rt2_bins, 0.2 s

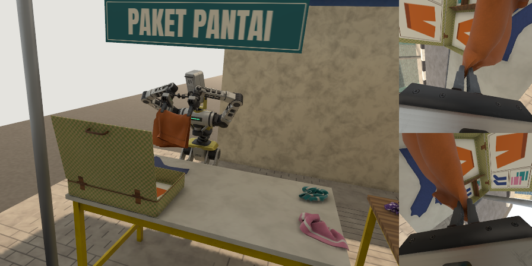R 495 -98 392, 70 0 -71, 71 0 70, 9. L 494 97 392, 70 0 -71, -71 0 -70, 7. Base. Camera 2182 776 808, -90 -32 -28, -35 94 6

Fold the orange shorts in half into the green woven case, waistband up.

0 128 128 128 128 128 128 243 128 128 128 128 128 128 241 153 128 128
